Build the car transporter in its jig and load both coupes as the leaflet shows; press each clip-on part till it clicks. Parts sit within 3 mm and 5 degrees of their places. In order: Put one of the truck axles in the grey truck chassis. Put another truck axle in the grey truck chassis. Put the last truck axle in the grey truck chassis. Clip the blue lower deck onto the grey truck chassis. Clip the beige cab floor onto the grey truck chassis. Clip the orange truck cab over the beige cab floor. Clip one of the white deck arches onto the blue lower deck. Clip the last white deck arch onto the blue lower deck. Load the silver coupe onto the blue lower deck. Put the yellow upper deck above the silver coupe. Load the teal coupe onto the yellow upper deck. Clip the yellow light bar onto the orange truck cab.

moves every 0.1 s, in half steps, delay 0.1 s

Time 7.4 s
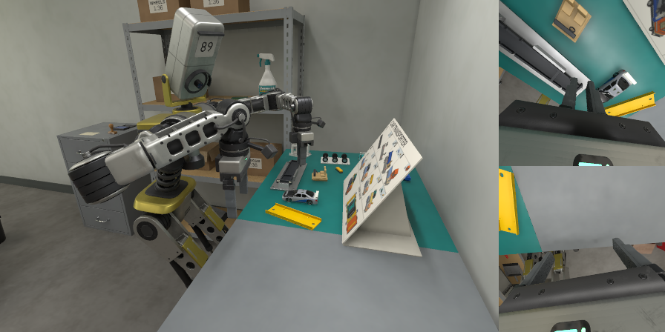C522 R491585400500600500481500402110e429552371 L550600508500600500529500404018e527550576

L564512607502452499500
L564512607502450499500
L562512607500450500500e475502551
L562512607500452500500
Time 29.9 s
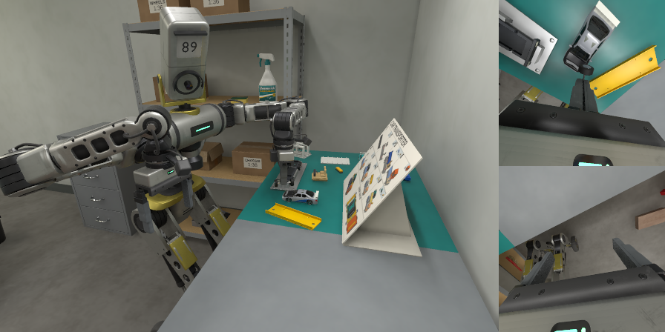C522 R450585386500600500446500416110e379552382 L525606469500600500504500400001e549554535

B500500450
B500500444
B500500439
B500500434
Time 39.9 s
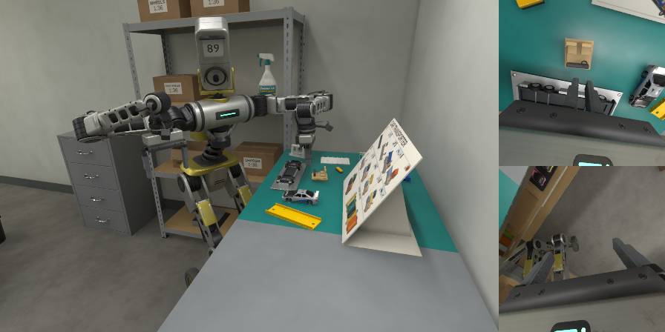C522 R433585455500600500420500440110e367552475 L564606520510599496468499405013e584555589

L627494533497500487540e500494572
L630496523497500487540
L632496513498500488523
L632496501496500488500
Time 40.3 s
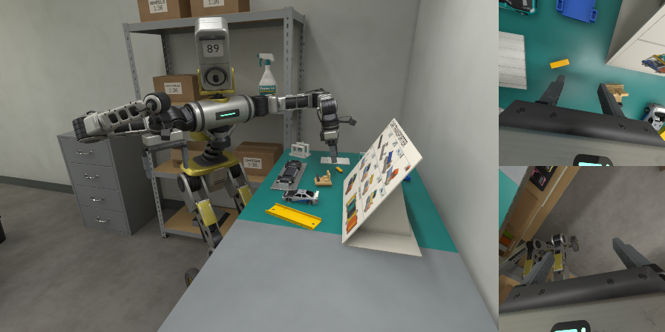C522 R433585455500600500420500440110e367552475 L593605525519598494467500405075e584555601

L631498486496500488500
L629500475496500488500
L627500466497502487500
L616506465497502487500
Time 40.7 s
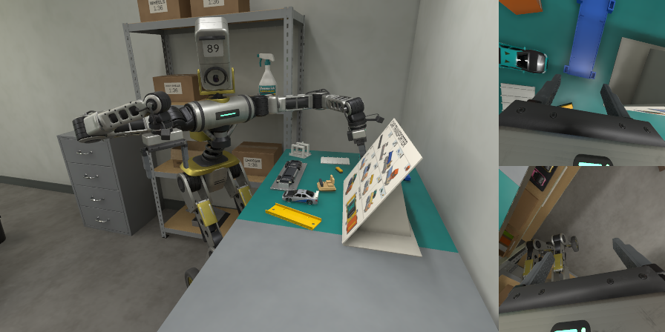C522 R433585455500600500420500440110e367552475 L622605521527596491467500406075e585556595

L593520468496500488500
L562532478
L528538487
L506530492
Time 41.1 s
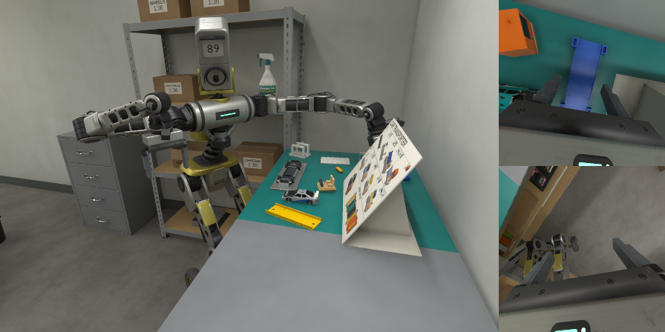C522 R433585455500600500420500440110e367552475 L636611517531594489467500406075e584558587

L499514496
L499502498499500498500
hold
hold
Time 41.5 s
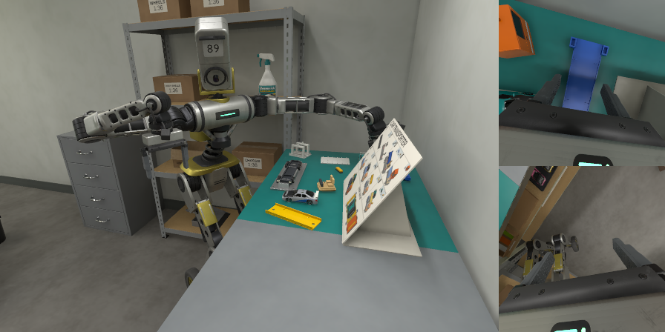C522 R433585455500600500420500440110e367552475 L636613517532594489467500406075e584559587

L500520497
L500538497
L500538497
L499528498
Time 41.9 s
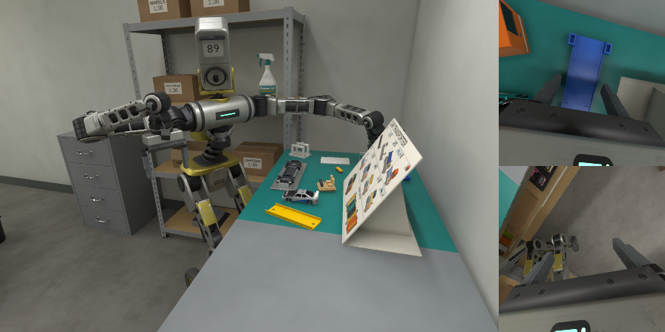C522 R433585455500600500420500440110e367552475 L636619516532594489467500406075e584561586

L500516500
L500506500
hold
hold
L500500500500500500460
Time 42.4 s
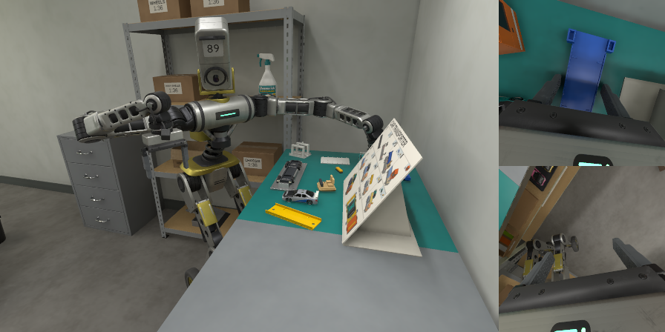C522 R433585455500600500420500440110e367552475 L636621516532594489467500406075e584562586

L500500500500500500460
L500500500500500500460
L500500500500500500490
L500496500500500500490
L498478501500500500490
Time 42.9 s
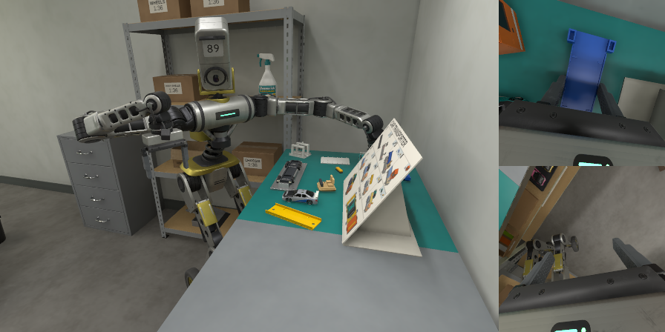C522 R433585455500600500420500440110e367552475 L636621516532594489467500406059e584562586

L494458505500496500500
L476442522499478506500e503470523
L455438539498460510500e502466537
L430448560499446511500
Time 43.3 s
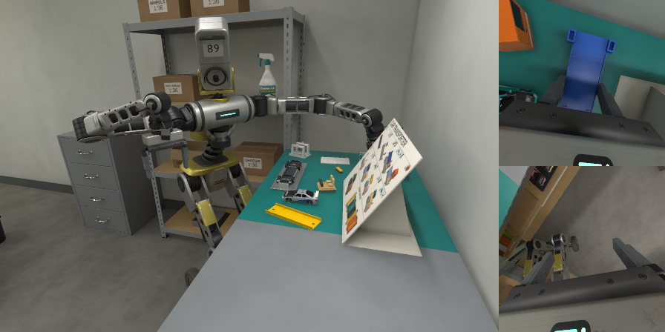C522 R433585455500600500420500440110e367551475 L633611520531595492478498402059e585557591

L410464573502438512500
L398472571502436509500
L387476558502436509500
L381482538504436507500
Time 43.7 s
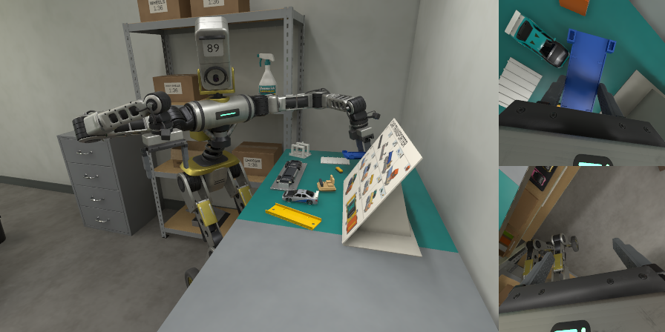C522 R433585455500600500420500440110e367551475 L612603534526597504524498403059e584555603

L376488519505436503500
L372494501506436501500
L372498488506436501500e503482443
L373500480506436498500e499458429
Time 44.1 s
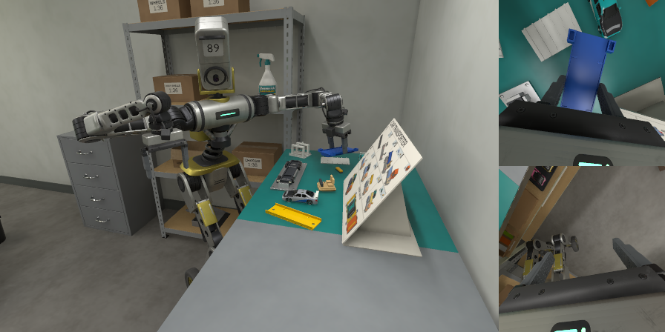C522 R433585455500600500420500440110e367551475 L585601537519597518566501425059e584553597

L377500479509438495500e492444421
L398514483508444494500e489466424
L425530487508454494500e492492439
L455538493506474498500
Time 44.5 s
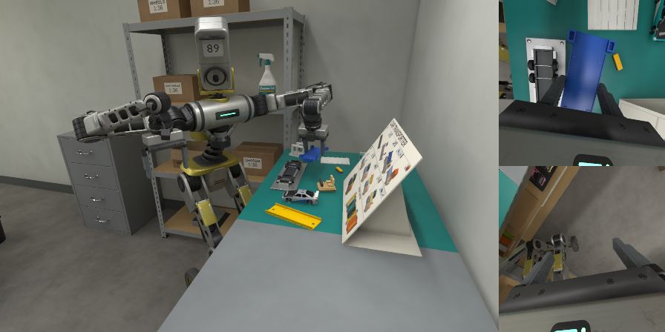C522 R433585455500600500420500440110e367552475 L561603533513595530592500461059e583546581

L482534497500490500500
L494520499
L500506500500500500500
hold
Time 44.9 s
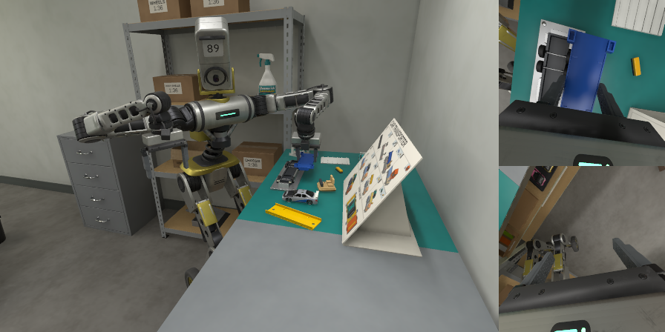C522 R433585455500600500420500440110e367552475 L557608532511594532595500468059e583548579

hold
L484502505
L468504511
L460504512502500499500
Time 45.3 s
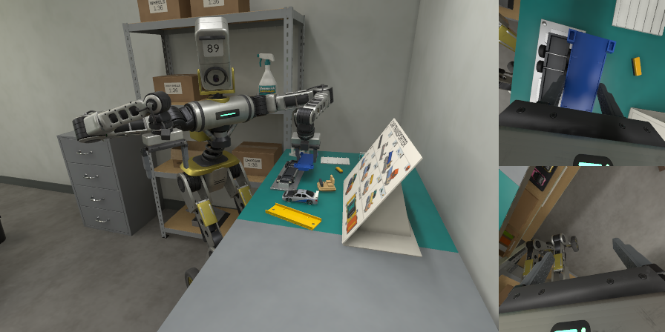C522 R433585455500600500420500440110e367552475 L555609533511594532595500468059e582548578

L462504510
L463504512
L466504512
L469508510501500502500
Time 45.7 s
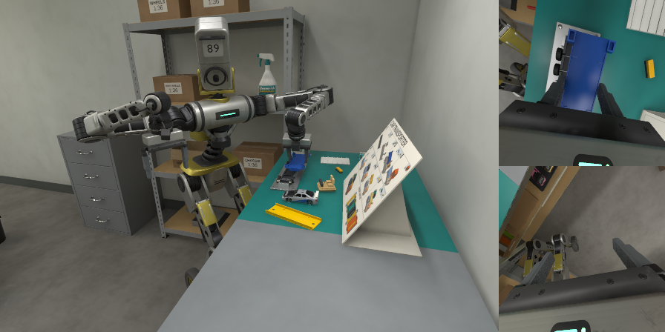C522 R433585455500600500420500440110e367552475 L547610535512594533595500468059e582548575

L475510507
L485514504
L496516501
L500514500
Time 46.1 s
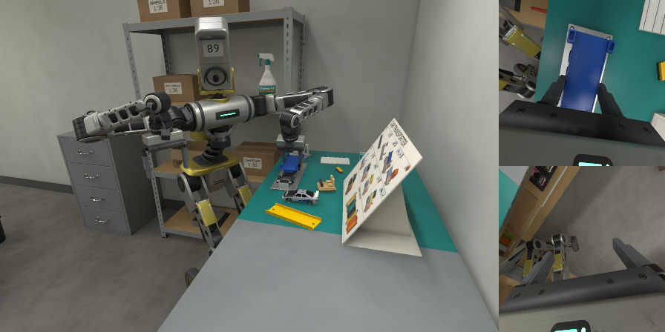C522 R433585455500600500420500440110e367552475 L542612537511594533595500468059e582550573

L500510500
hold
hold
L500506500
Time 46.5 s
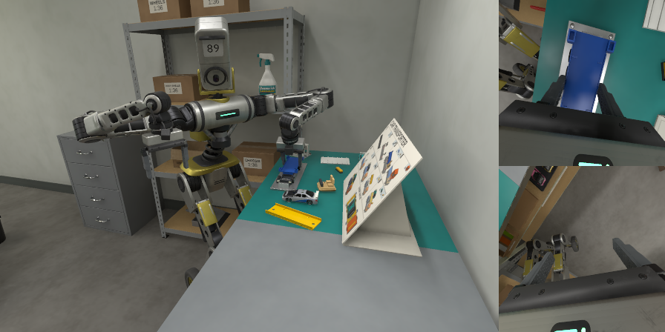C522 R433585455500600500420500440110e367552475 L542614537511594533595500468059e582550573

L500512500
L500516500
L500520500
hold
hold
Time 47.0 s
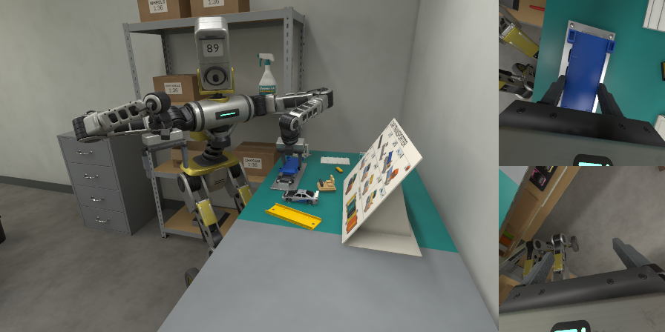C522 R433585456500600500420500440110e367552475 L542614537511594533595500468059e582550573

L500512500
L500504500
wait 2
L500502500
hold
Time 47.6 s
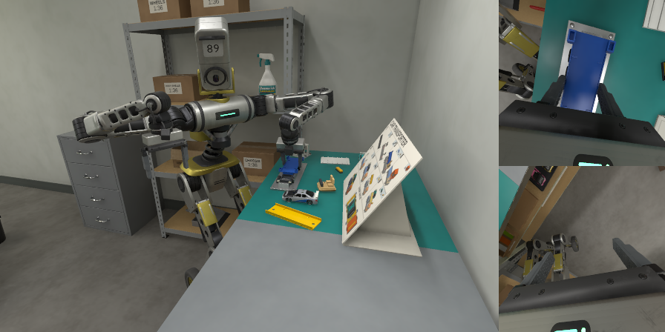C522 R433585455500600500420500440110e367552475 L542614537511594533595500468059e582550573

L500500500
hold
hold
hold
L500500500500500500511
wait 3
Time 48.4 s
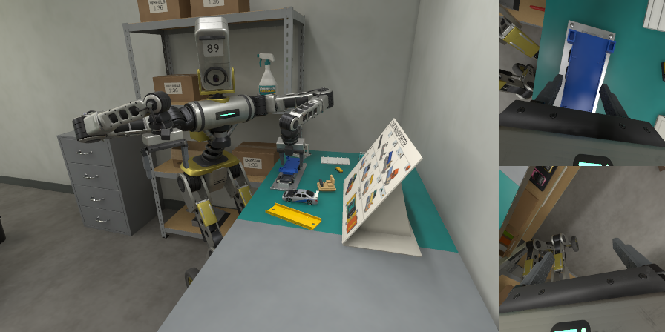C522 R433585455500600500420500440110e367552475 L542614537511594533595500468070e582550573

hold
L502486499500502500500
L503468495500508503500
L515462475496524511500
L530466452494542518500
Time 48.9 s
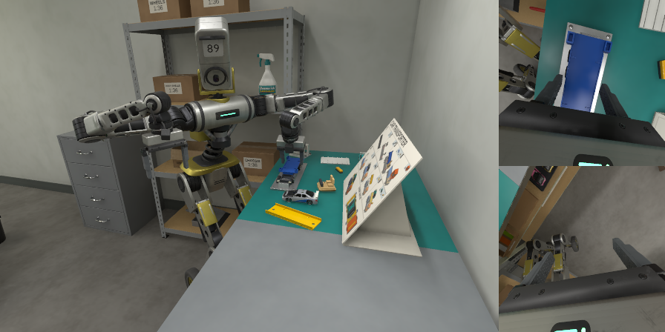C522 R433585455500600500420500440110e367552475 L543610536511594532593502463070e582548574

L545474432491558520500
L554484420488566523500
L559490414486570521500
L560492409484574518490
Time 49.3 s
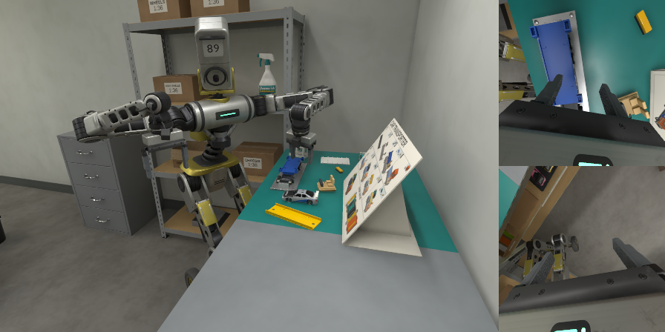C522 R433585455500600500420500440110e367552475 L554605520507598521567511426070e581549573

L559490411483574517500e493502475
L559490414483572514500e491500474
L550496423485564510500
L541506436487554506500
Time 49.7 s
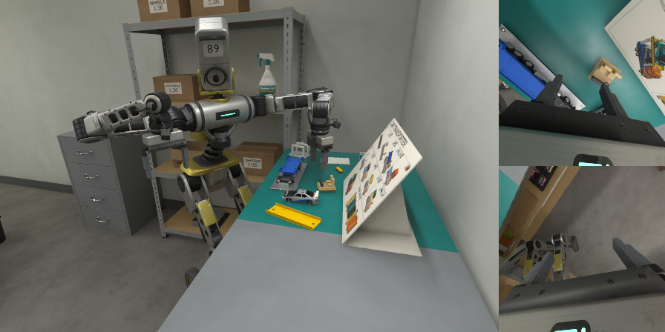C522 R433585455500600500420500440110e367552475 L568602499501600505512505401060e580550567

L527518460490536503500
L512528483494516502500
L502522496497504500500
L500510500
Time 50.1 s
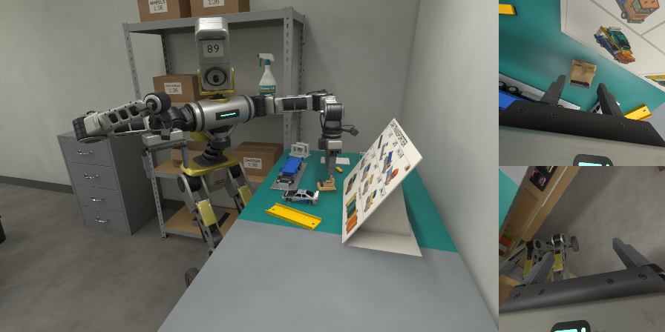C522 R433585455500600500420500440110e367552475 L571607494499600500495500400060e579553565

hold
hold
L500526500
L499550498
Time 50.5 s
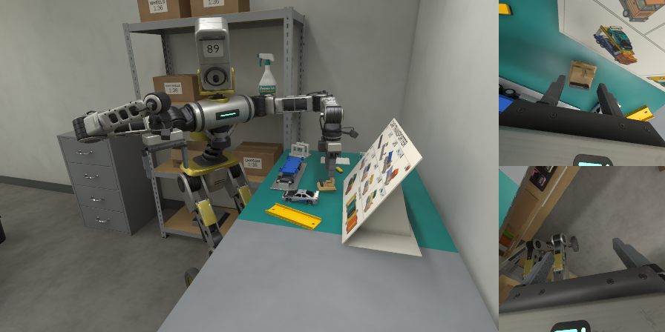C522 R433585455500600500420500440110e367552475 L571608493500600500495500400060e579554565

L500552500
L500540500
L500524500
L500508500
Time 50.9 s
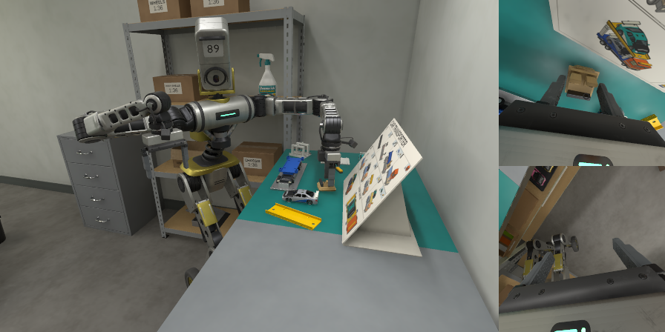C522 R433585455500600500420500440110e367552475 L571618494500600500495500400060e579558565

hold
hold
L500500500500500500460
L500500500500500500460
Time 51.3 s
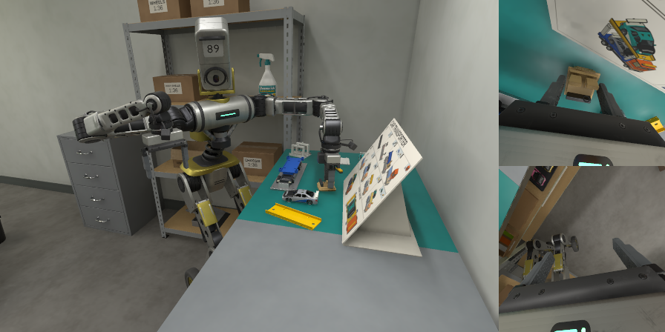C522 R433585455500600500420500440110e367552475 L571618493500600500495500400058e579558565

L500500500500500500460
L500500500500500500490
L500496500500500500490
L498480501500500500490
L494460502500494500500
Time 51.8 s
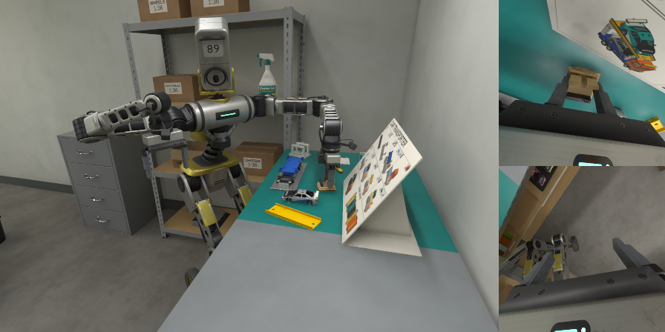C522 R433585455500600500420500440110e367552475 L571617494500600500495500400045e579557565

L481448508500474500500
L465446513500452500500
L444454523500436500500
L427466531500428500500e503476513
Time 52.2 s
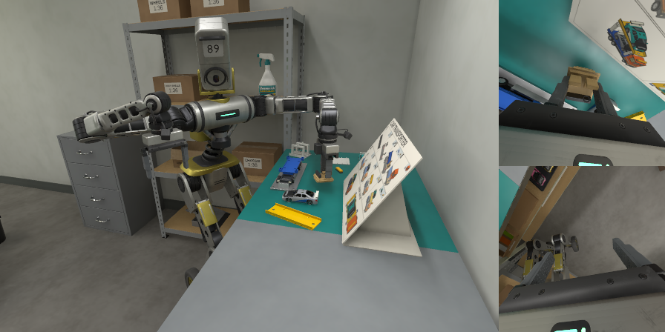C522 R433585455500600500420500440110e367552475 L565606496500600500521500402045e580552567

L418474536501426502500e499474506
L415478535501424502500
L417480534501424502500
L420482535500428500500
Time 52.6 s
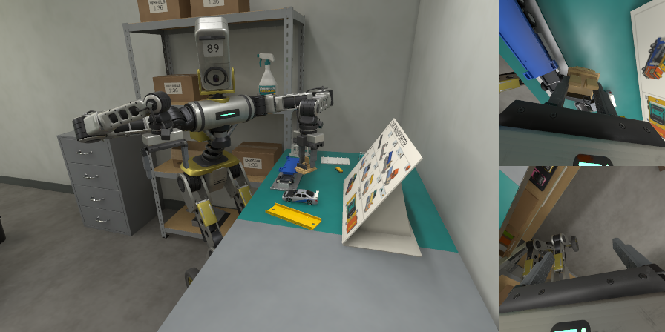C522 R433585455500600500420500440110e367552475 L545600504500600500575500434045e580547568

L433498529500436500500
L448516522500448503500
L470530511500468503500
L488532504
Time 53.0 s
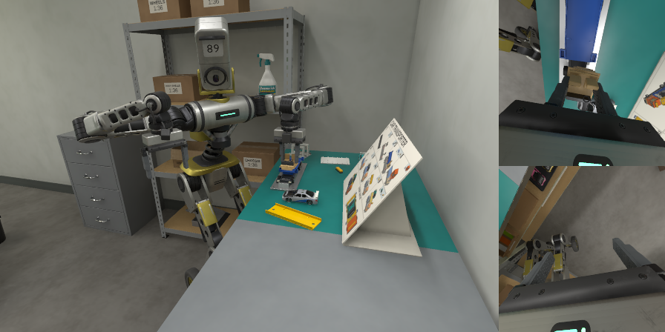C522 R433585455500600500420500440110e367552475 L534602509500600500594500465045e579547566

L497520500500498500500
hold
L500500500
hold
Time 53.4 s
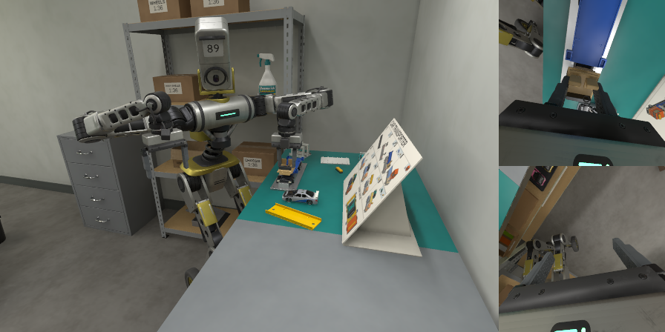C522 R433585455500600500420500440110e367552475 L533605509500600500595500468045e579549565

L500502500
L500512500
L498524501502500499500
L500524500
L500518500
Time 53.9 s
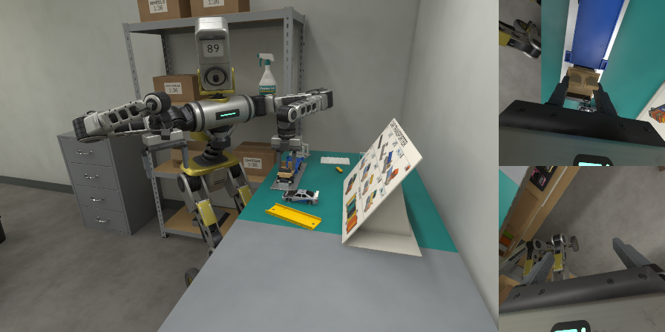C522 R433585455500600500420500440110e367552475 L533609509501600500595500468045e579550565

L500514500
L500510500
L500506500
hold
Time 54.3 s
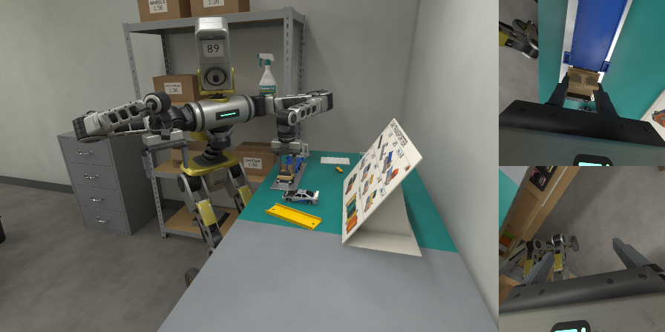C522 R433585455500600500420500440110e367552475 L533611509500600500595500468045e579552564

hold
L500508500
L500512500
L501518502
L501524502
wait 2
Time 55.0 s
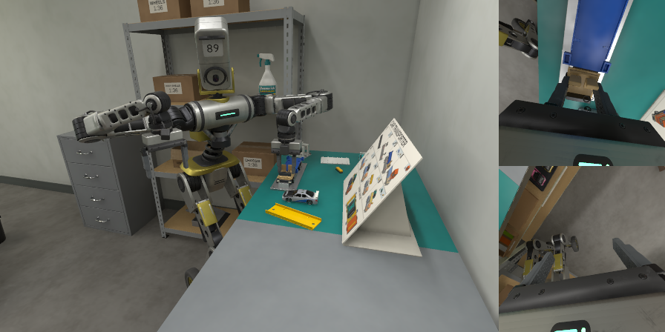C522 R433585456500600500420500440110e367552475 L533612509500600500595500468045e579552565

L500514500
L500506500
L500504500
hold
